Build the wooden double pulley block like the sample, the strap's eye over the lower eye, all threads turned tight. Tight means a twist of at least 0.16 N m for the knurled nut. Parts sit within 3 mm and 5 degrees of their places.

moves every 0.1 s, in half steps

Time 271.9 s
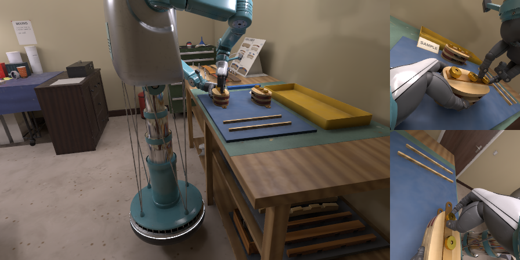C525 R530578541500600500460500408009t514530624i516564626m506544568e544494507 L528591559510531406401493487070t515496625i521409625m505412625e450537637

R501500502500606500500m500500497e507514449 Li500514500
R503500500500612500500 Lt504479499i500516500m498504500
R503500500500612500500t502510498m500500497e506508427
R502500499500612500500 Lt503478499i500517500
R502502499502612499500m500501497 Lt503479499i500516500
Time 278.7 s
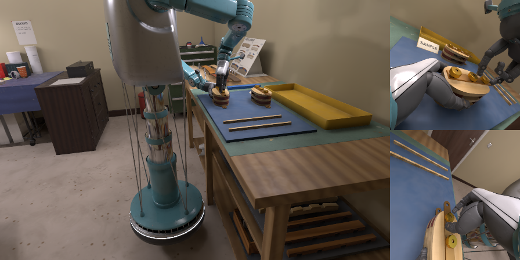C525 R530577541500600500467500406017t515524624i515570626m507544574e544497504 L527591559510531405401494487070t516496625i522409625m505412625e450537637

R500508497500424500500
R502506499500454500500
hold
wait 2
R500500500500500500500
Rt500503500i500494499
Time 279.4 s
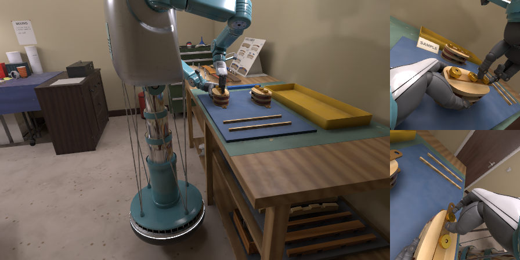C525 R530578541500600500495500400017t515524624i515570626m507544574e543495508 L528591559510531405401494487070t516496625i522409625m505412625e450537637

Rt500509500i500493499
Rt500510501i500494500
Rt500503500i500501500
Rt501500499i501497499
R499502498t501504498i501492498m500500498
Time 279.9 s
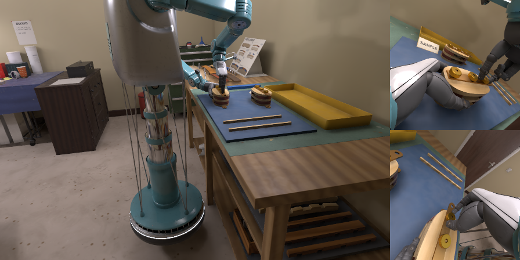C525 R530578541500600500495500400011t514529625i515566626m507544574e543495508 L528591559510531405401494487070t516496625i522409625m505412625e450537637

Rt502508497i502488497m500500497
Ri501490497m500500497
R501500502500508500500t501510497i501490497m500500497
R500500503500530500500t501510498m500500497
R501500504500558500500m500500497
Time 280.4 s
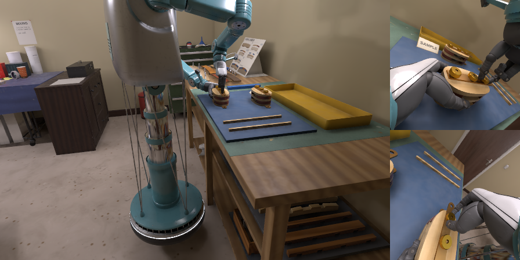C525 R530578541500600500485500401010t515529624i515564625m507544570e543495508 L527591559510531405401494487070t516496625i522409625m505412625e450537637

R503500503500586500500m500500497
R504500502500602500500e504514455
R503500500500610500500m500500497
R503502500500612500500e504510428
R503502497500612500500m500500497
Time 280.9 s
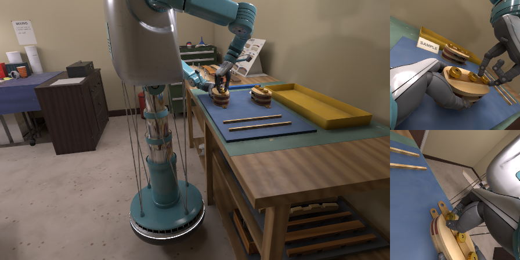C525 R530578541500600500413500451009t515530624i515565625m507544565e544499495 L528591559510531405401494487070t516496625i522409625m505412625e450537637

R503500497500612500500
R502502496500612500500e492500402
R500502497502610499500
R500502497502610499500
R500502497501608502500e475490406
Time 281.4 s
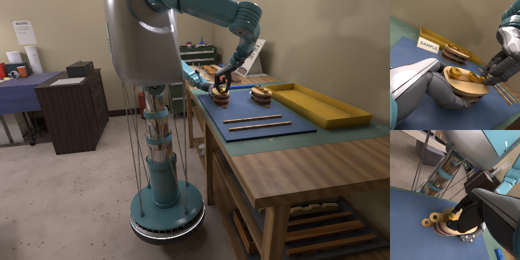C525 R530578541501600499409501540009t514530624i515565625m507544564e541500470 L528591559511531405401494487070t516496625i522409625m505412625e450537637

R499502496500598500500
R499502496500588500500
R497502497502582499500e474498446
R495502497502578499500e462524446
R493502498502576499500e446552449
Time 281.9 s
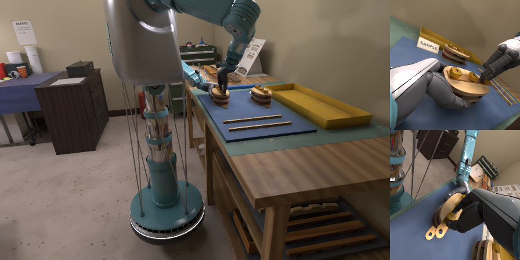C525 R530578541500600499470501596009t514530624i515565625m507544563e534500453 L528591559511531405401494487070t516496625i522409625m505412625e450537636

R496502498500580500500e440566457
R496502498500584500500
R496502498499590498500
R496502498500600497500
R496502501500608497500
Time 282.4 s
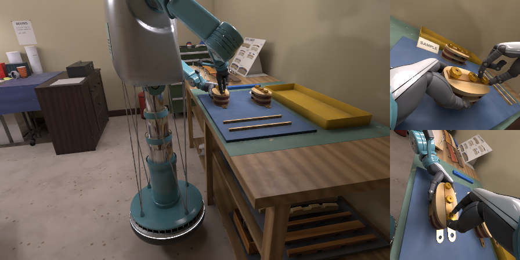C525 R530578541499600500554501584009t514531624i515565625m507544563e520517448 L528591559511531405401494487070t516496625i522409625m505412625e450538637

R497502503500612497500
R498500501499610498500e453586577
R498500501499592498500
R500500503499566498500
R498500501499536498500
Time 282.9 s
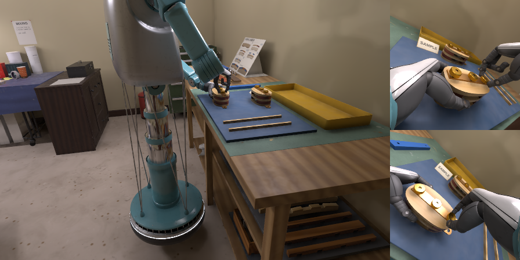C525 R530578541499600501598500518009t514530624i515565625m507544563e509536464 L527591559510531405401494487070t516496625i522409625m505412625e450537637

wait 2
Rt502508498m500501499
Rt501504499i501495499
Rt500499500i500501500m500499500
Rm500499501
Rt500498500i500501500 Lt502478499
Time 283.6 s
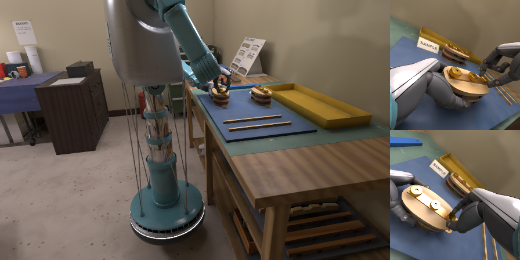C525 R530578541500600500600500508011t514529624i515567625m507544563e508537466 L527591559510531405401494487070t516496625i522409625m505412625e450537637

Rt500498500i500502500
Rt500497500i500502500
Rt500498500
Rt500498500m500500503
R500498500500484500500t501498500m500500506
R500494500500460500500m500499507
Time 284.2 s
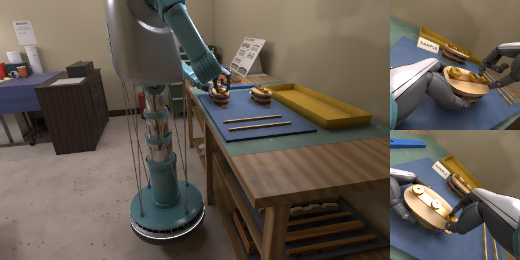C525 R530578541500600500599500516016t515525624i515569625m507544568e508537465 L527591559510531405401494487070t516496625i522409625m505412625e450537637

R499492498500432500500m499500506e536448438
R500492497500406500500m499500505e547424423
R500494497498392501500m500500502e548410424
R500496497500388503500m500500502
R502500499501392502500
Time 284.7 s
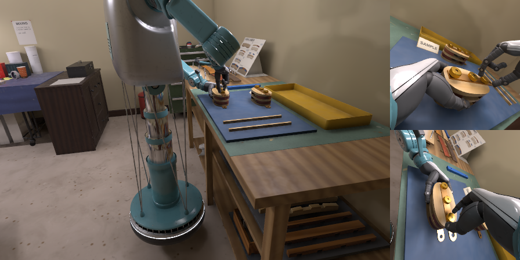C525 R529577540500600499549501587016t515525624i515569625m506543573e519518449 L527591559511531405401494487070t516496625i522409625m505412625e450537637

R502500499503402503500
R504498499501410502500
R506498500501414502500e558436524
R506498500501418502500
R507498502500418500500
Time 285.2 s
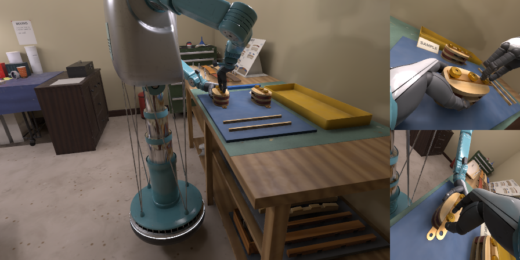C525 R530577540500600499478501598016t515525624i515569625m506543574e532502451 L528591559511531405401494487070t516496625i522409625m505412625e450537637

R504500502500414500500
R501500502501408502500
R500498503501398502500
R501498504500392500500
R501500504500388500500e529502602
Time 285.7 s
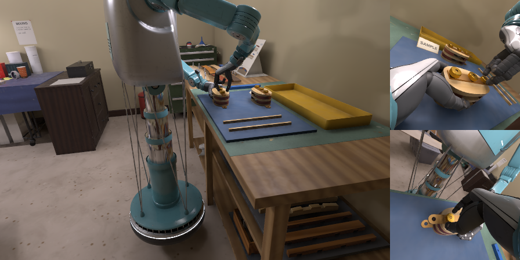C525 R530577541500600501407500537016t515525624i515569625m506543574e540503468 L528591559511531405401494487070t516496625i522409625m505412625e450537637

R500500503498388501500
R501500502499388498500
R501500502499386498500e509492597
R500502503499386498500e506480593
R500500503499388498500
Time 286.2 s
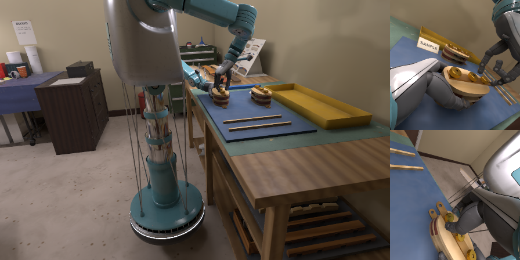C525 R530576541500600500421500438016t515525624i515569625m506543574e544501494 L528591559510531405401494487070t516496625i522409625m505412625e450537637

R498504501499388498500e498482568
R499508498500390500500
R499508498500408500500
R500506497500430500500
R500506497500460500500 Lt504478499
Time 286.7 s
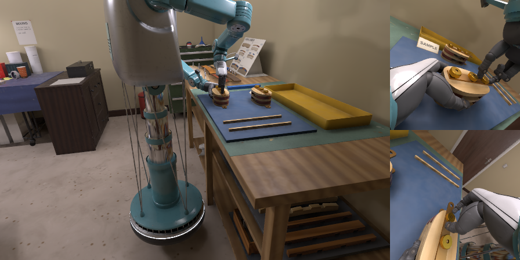C525 R530578541499600500492500400016t515525624i515569625m506543574e543497506 L528591559511531405401494487070t516496625i522409625m505412625e450538637

hold
R500500500500498500500
R500500500
Rt500501500i500498500
Rt500507500i500495500
Rt500510500
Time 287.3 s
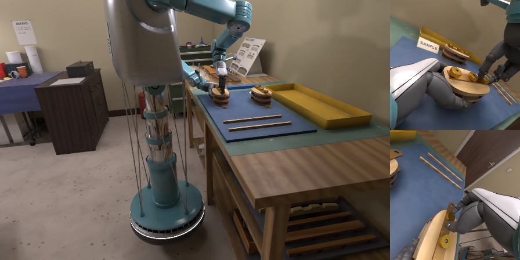C525 R530578541499600500495500400012t515528624i515567625m506543574e543497507 L528591559510531405401494487070t516496625i522409625m505412625e450538637

Rt500504500i500495500
Rt500499500i500499500
Rt501503499i501495499
Rt501508498i501492498m500500497
Rt501511497i501489497
R500500500500502500500i501490497m500500497
R501500502500522500500t501511497i502490497m500500497e500500500
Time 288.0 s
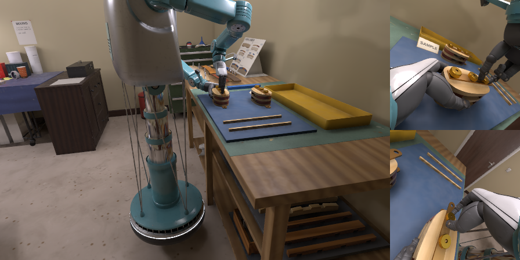C525 R530578541499600500494500400009t515529624i515564625m506543571e543497507 L528591559510531405401494487070t516496625i522409625m505412625e450538637

R503500503500550500500m500500497
R503498503500578500500m500500497
R503500503500598500500m500500497
R503500500500610500500t502507499i500492498m500500497e504512446
R503500500500612500500i500491498m500500497
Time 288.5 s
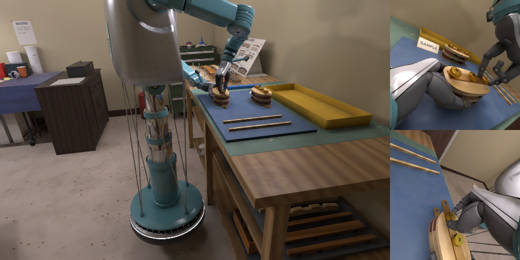C525 R530578541500600500429500430009t514530624i516565625m506544566e543500499 L528591559510531405401494487070t516496625i522409625m505412625e450537637

R503500500500612500500t503509498i501490497m500500497
R502500499500610500500t503510497i502489497m500501498e497508410
R500500497502610499500m500501498
R500500497502612499500m500501499e487498398
R500500497500612500500i501489497
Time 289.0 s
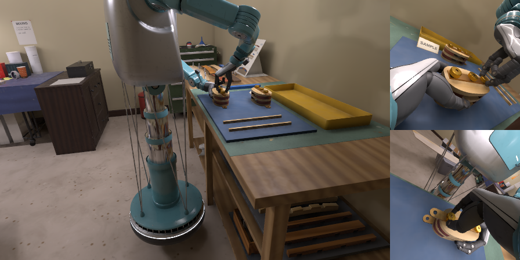C525 R531578541501600500403501525009t515530624i516565625m506545563e542502476 L528591559511531405401494487070t517496625i522409625m505412625e450537637

R499500496500610500500
R499500496502604499500e474488414
R499500496502594499500
R497502497501588502500e473496441
R495502497501584502500e458524444
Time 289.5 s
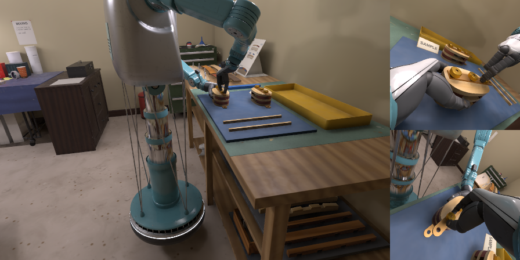C525 R531578541500600499462501593009t515530624i515565625m507545563e536500455 L528591559511531405401494487070t517496625i522409625m505412625e450538637

R493502498500582500500e440554449 Lt502478499
R496502498499584498500
R496502498500588497500
R496502498500592497500
R497502500499602498500
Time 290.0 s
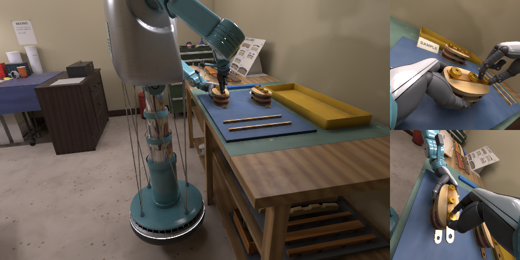C525 R530578541499600500539500592009t514531624i515565625m507545563e521515447 L528591559511531405401494487070t516496625i522409625m505412625e450537636

R497502500499610498500
R498502501500612497500
R498500501499606498500
R500500503499590498500
R500500503499564498500
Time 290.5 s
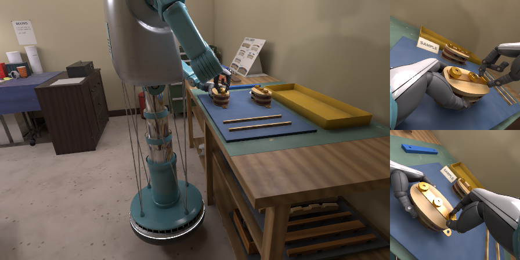C525 R530578541499600501596501529009t515530624i515565625m507545563e507536461 L528591559511531405401494487070t516496625i522409625m505412625e450537637

R498498501499534498500
hold
Rt502507499i501492498
Rt502504500i500495499
Rt501503499i500497499m500500501
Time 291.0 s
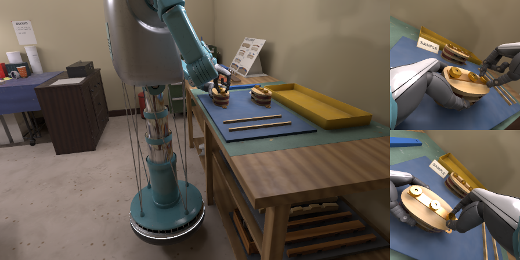C525 R530578541500600501600500507010t515529624i515564625m507545563e504539466 L528591559510531405401494487070t516496625i522409625m505412625e450537637

Rt500501500i500499500m500500501
Rt500500499i501500500m500500499
Rt500499500i500501500m500500499
Rt500498500i500501500
Rt500497500i500502500
Ri500503500
Ri500502500
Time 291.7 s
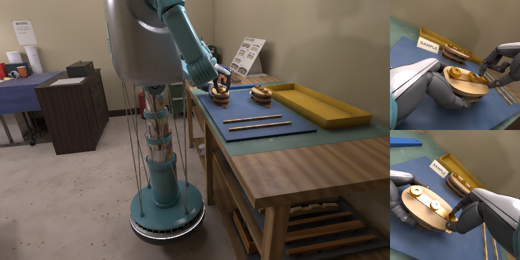C525 R530578541500600501600500507014t515527624i515568626m507545562e504539466 L528591559510531405401494487070t516496625i522409625m505412625e450537637

Rm500499505
Rt500499500m500499506
R500500500500492500500m500500506
R500496500500470500500m500500506e522478473
R499492498500444500500m500500505
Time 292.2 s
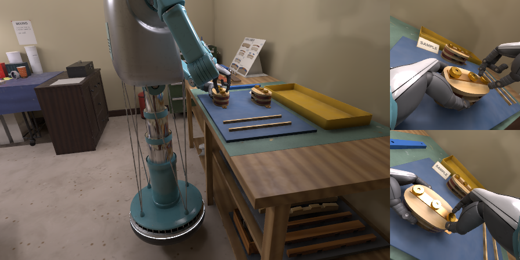C525 R530578541500600500599500517016t515525624i515569626m507544569e506537463 L527591559510531405401494487070t516496625i522409625m505412625e450537637

R500492497500416500500m500499504
R499494498500396500500m500500502
R500496497500388500500m500500502e556406433
R500498497500390503500
R503498497500396503500
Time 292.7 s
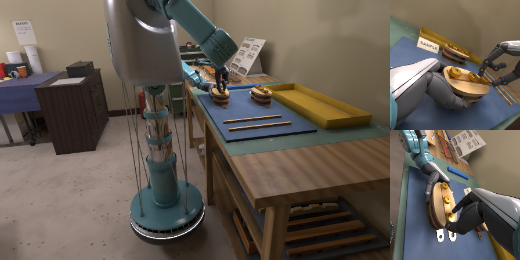C525 R529577540500600499547501588016t515525624i515569626m507543574e519517447 L528591559510531405401494487070t516496625i522409625m505412625e450538637

R504498499501404502500
R504500502503410500500e555438518
R504500502501414502500
R506500500501416502500
R504500502501410502500
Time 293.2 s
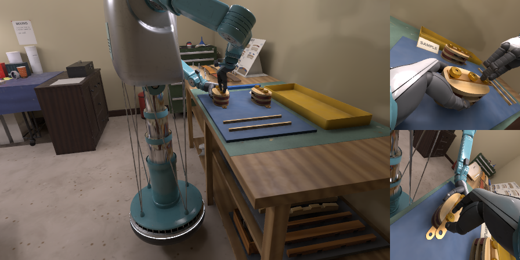C525 R530577540500600500468500595016t515525624i515569626m507543574e532503452 L528591559510531405401494487070t516496625i522409625m505412625e450537637

R503498503500404500500
R501498504500398500500
R501498504498392501500
R500498503498388501500e530502600
R500500503500386500500
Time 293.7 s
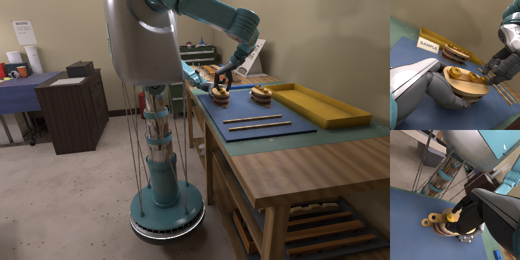C525 R531576541500600500404500529016t515525624i515569626m507543574e540505473 L528591559510531405401494487070t516496625i522409625m505412625e450537637

R500502503500386500500
R500500503499388498500e512490597
R500500503499388498500e510476592
R501502502499388498500
R498504501499388498500
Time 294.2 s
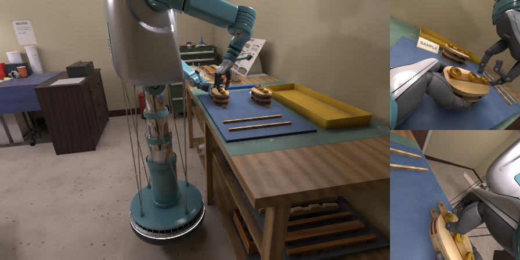C525 R530576541500600500420500440016t515525624i515569626m507543574e543501497 L528591559510531405401494487070t516496625i522409625m505412625e450537637

R497506500500390500500e497484555
R499508498500404500500
R500508497500426500500
R499506498500458500500
R500502500500484500500
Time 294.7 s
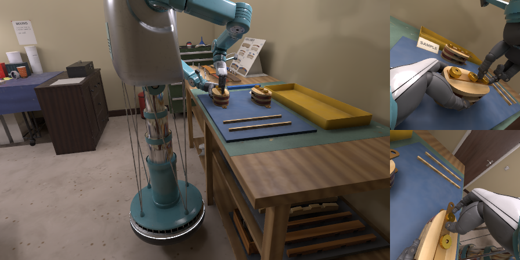C525 R530578541500600500493500400016t515525624i515569626m507543574e542499506 L528591559510531405401494487070t516496625i522409625m505412625e450537637

hold
R500500500
Rt501501500i500497499
Rt501506500i500493499
Rt500509501i500494500
Rt500504500
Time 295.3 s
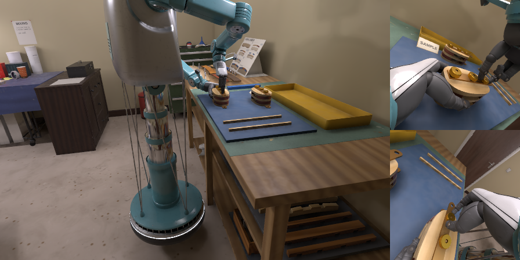C525 R530578541500600500495500400010t515529625i515565625m507543574e542499506 L528591559510531405401494487070t516496625i522409625m505412625e450537637

Rt500500499i500499500
Rt501503498i501494498m500500498
Rt501508498i502491497m500500497
Rt501510498i502490497m500500497
R501500502500502500500m500500497
R501500502500520500500m500500497
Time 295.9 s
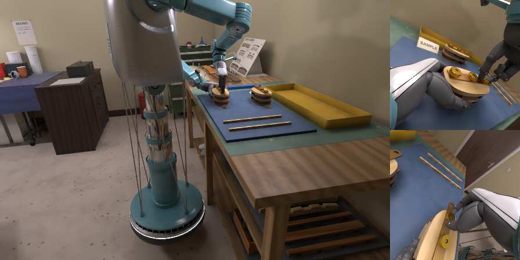C525 R530578541500600500494500400009t515529624i516564625m507543571e542499506 L528591559510531405401494487070t516496625i522409625m505412625e450537637

R501500502500546500500m500500497
R503500503500574500500m500500497 Lt504478499m498505499
R503500503500598500500e503514463
R503500500502608499500m500500497
R503500500500612500500
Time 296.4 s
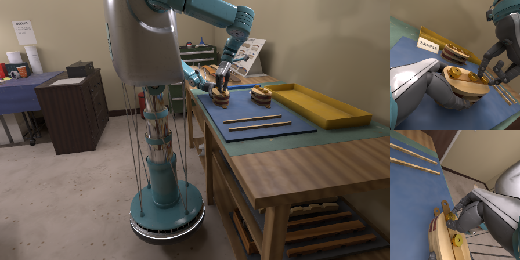C525 R530578541500600500438500422009t515530624i516565625m507543567e543502498 L528591559510531405401494487070t516496625i522409625m505412625e450538637

R503500500500612500500t502509498m500500497e499510425
R502500499500612500500
R500500497500612500500
R500502497502612499500m500501499e485502400
R500502497502612499500
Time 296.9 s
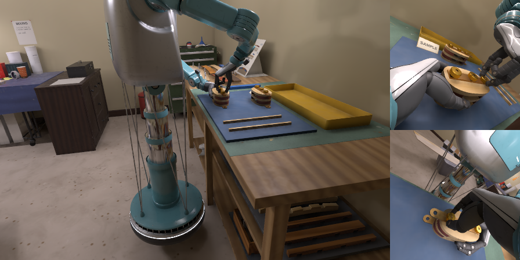C525 R531578541500600499403501523009t515530624i516564625m507544564e541504476 L528591559510531405401494487070t517496625i522409625m505412625e450537637

R499500496503610500500
R499500496501604502500e471488411
R499502496500598500500
R497502497500594500500t503508498m500501499e468498438
R495502497502590499500e452528441
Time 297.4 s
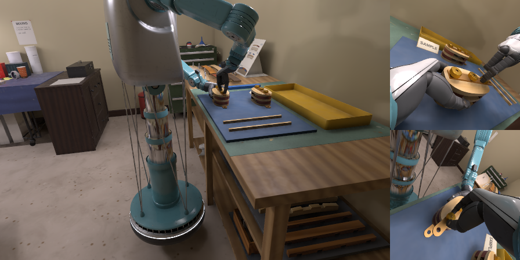C525 R531578541500600499454501589009t515531624i516565625m507545563e534503454 L528591559511531405401494487070t517496625i522409625m505412625e450537636

R493502498502588499500e435554448
R496502498500590500500
R496502498500592500500
R494502500500598497500 Lt502478499
R496502501500606497500
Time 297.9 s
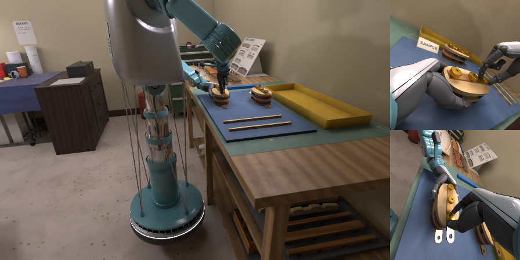C525 R530578541499600500544501590009t515531624i516565625m507545562e518518447 L528591559511531405401494487070t517496625i522410626m505412625e450537636

R496500501499612498500
R497500503499614498500
R498500501499602498500
R500500503499582498500t504508498
R500500503499554498500
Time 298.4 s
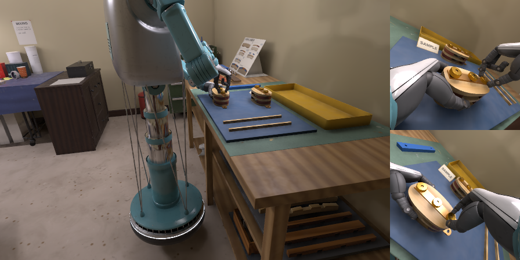C525 R530578541499600501598501519010t516530624i516564625m507545562e503538462 L528591559510531405401494487070t516496625i522410625m505412625e450537636

R498500501499526498500
hold
hold
Rt501507498i500493498
Rt500502499i500498499
Rt500499500i500501500
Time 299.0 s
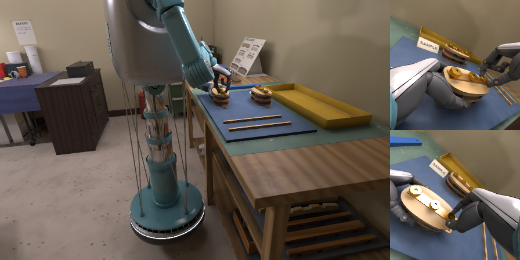C525 R530578541500600500600500507011t516529624i515565625m507545562e501541466 L528591559510531405401494487070t516496625i522410626m505412625e450537637

Ri501501500
Rt501498500i501501500
Rt500497500i500502500
Rt500497500i500502500
Rt500498500
R500498500500496500500t500498500m500499505
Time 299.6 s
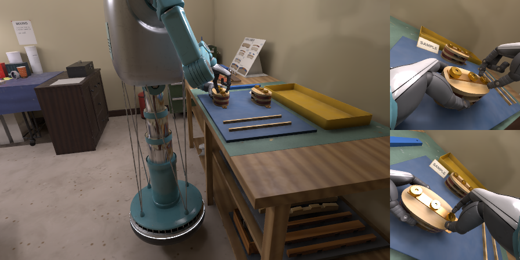C525 R530578541500600500600500507016t516526624i516568625m507545562e501541466 L528591559510531405401494487070t516496625i522410625m505412625e450537636

R500496500500474500500t499499500i499501500m500499506
R500492500500448500500t499499500m500500506e534466450
R499492498500420500500m499500506e550442429
R499492498500400500500m499500502e556420418
R500494497501390502500m500500502
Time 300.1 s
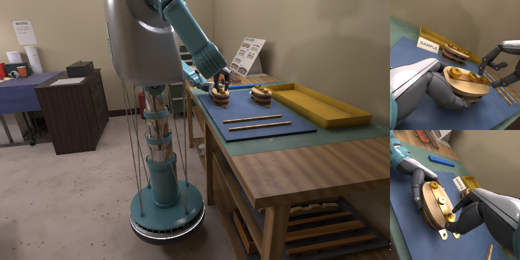C525 R530577541500600499581500559017t516525624i515569625m506544571e510530453 L528591559510531405401494487070t516496625i522410626m505412625e450537637

R500498497501388502500m500500502
R502500499501394502500
R503500500501402502500m500500502
R504498499501408502500m500500502
R504498499501412502500e557448527
